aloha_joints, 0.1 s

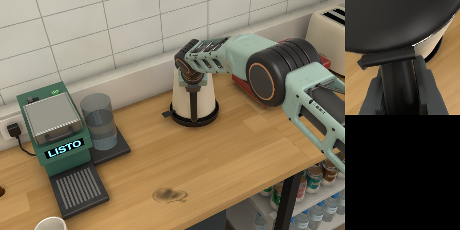R joints -46 74 -2 45 -22 36 45, 666 564 148, 48 14 -86, 28 -96 0, 24. Torso joints 353. Camera -291 286 893, 71 27 -65, 30 -95 -6
[-0.803, 1.286, -0.032, 0.793, -0.380, 0.631, 0.781, 0.30, 0.353]

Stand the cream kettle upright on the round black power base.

[-0.804, 1.294, -0.032, 0.784, -0.380, 0.633, 0.781, 0.50, 0.353]
